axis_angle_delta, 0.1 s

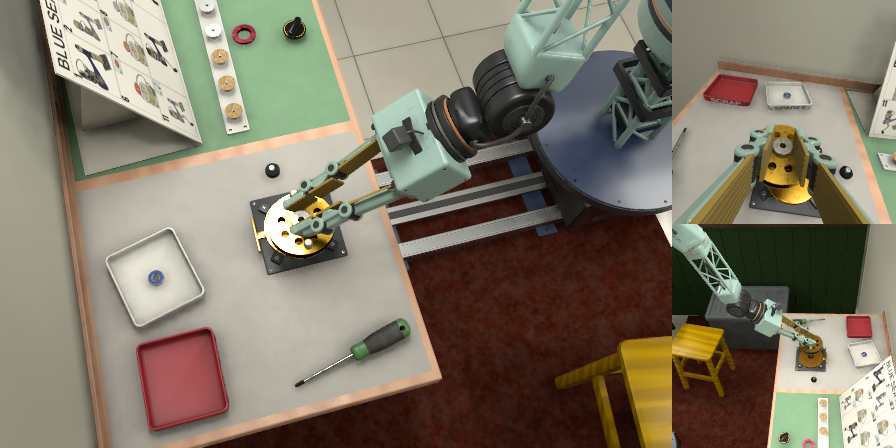R 956 309 114, 80 1 -60, 1 -100 0, 29. Camera 1052 715 1050, -13 -37 -92, -96 27 3

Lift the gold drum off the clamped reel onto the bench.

position: 0.0 3.9 -0.3; rotation: -0.06 -0.10 0.99 0.8; gripper: 0.0
